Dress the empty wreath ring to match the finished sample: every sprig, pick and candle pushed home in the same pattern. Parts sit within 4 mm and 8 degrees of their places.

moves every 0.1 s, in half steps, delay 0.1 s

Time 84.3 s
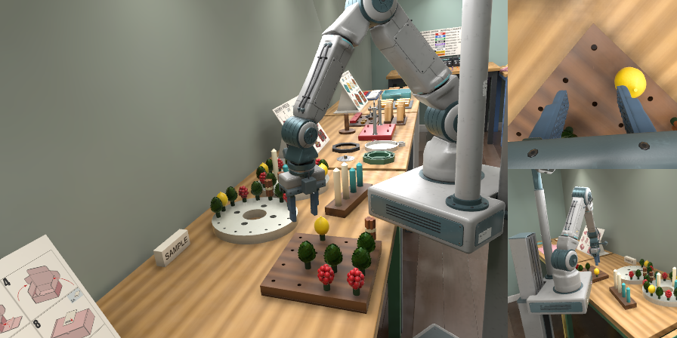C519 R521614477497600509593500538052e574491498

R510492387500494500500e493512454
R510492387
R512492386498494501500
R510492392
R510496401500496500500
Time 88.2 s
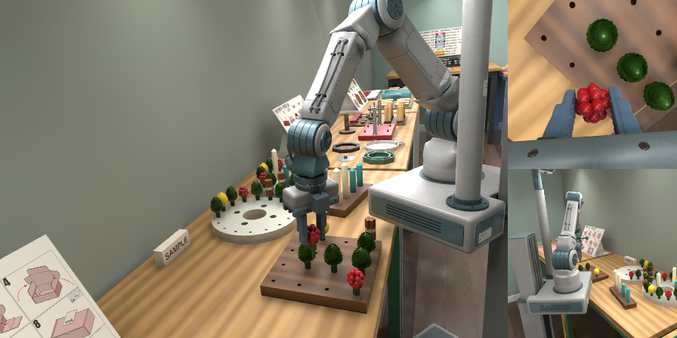C519 R517606444496600508591500542034e572495486

R434496596500506500500
R434506594500504500500
R434510594500504500500
R434510594500506500500
R435510593500506500500
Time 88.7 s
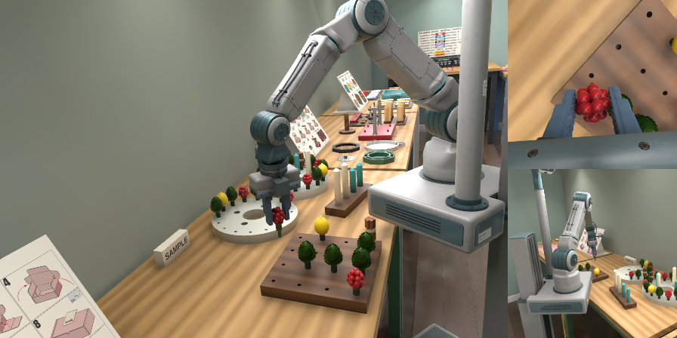C519 R500607469497600508593500537034e565498497

R435510593501506502500
R434512594501506502500
R434510594500506500500e465534549
R434510594500504500500
R434510594500504500500
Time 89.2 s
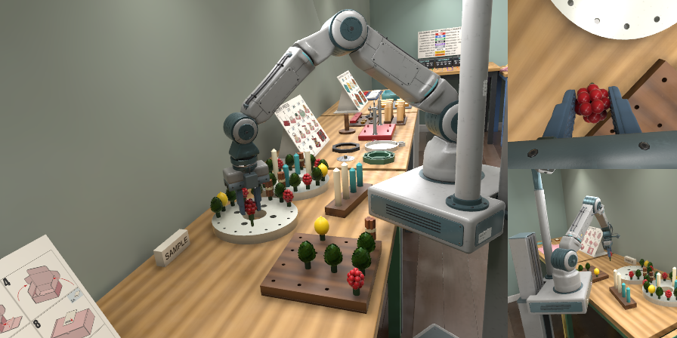C519 R482609494498600508595500532034e556507509

R435512593501506502500
R434512594501506502500
R434510594500504500500
R434510594500504500500
R436514591
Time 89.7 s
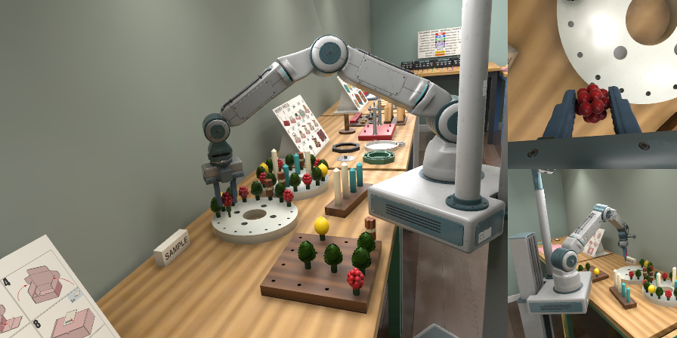C519 R465612519498600508596499528034e547521519

R443516583501502502500
R460524558
R478528531
R492520511
R497506504
